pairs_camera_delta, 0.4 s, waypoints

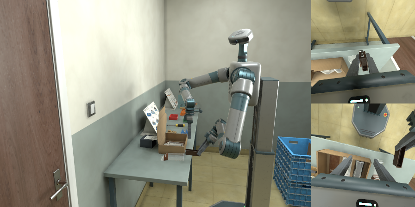R 269 250 1742, 2 98 21, -14 21 -97, 85. L 311 354 1577, -58 80 17, -7 16 -98, 27. Base. Camera 775, -1 -98 -21

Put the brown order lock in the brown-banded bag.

R: position x=-103 y=-6 z=-75 rotation rx=-0.1 ry=-3.0 rz=-0.3 | L: position x=+26 y=+33 z=+80 rotation rx=-0.3 ry=+0.7 rz=-4.6 grip=-27 | base forward=+0 left=+0 turn_left=+0.0
